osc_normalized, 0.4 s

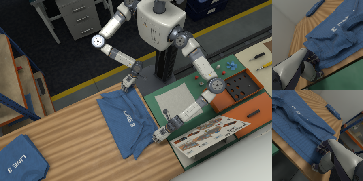R 415 55 815, 1 0 -100, 99 -11 1, 46, tips 15 17 124, 21 77 125, 4 78 125, -13 78 122, -28 80 109. L 536 460 816, 1 0 -100, -95 32 -1, 33, tips 15 -23 124, 21 -71 125, 4 -70 125, -13 -72 122, -27 -74 109. Base. Camera 820 589 2201, -28 -32 -91, -69 72 -4

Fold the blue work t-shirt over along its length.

[0.000, 0.000, 0.000, 0.000, 0.000, 0.000, 0.44, 0.005, 0.103, -0.019, -0.001, -0.048, -0.007, 0.000, -0.025, -0.004, 0.000, -0.030, 0.000, 0.000, -0.030, 0.000, 0.000, 0.000, 0.000, 0.000, 0.000, 0.000, 0.41, -0.001, -0.010, 0.002, 0.000, 0.009, -0.001, 0.000, 0.008, -0.003, 0.000, 0.014, 0.000, -0.001, 0.010, 0.000, 0.000, 0.000, 0.000]
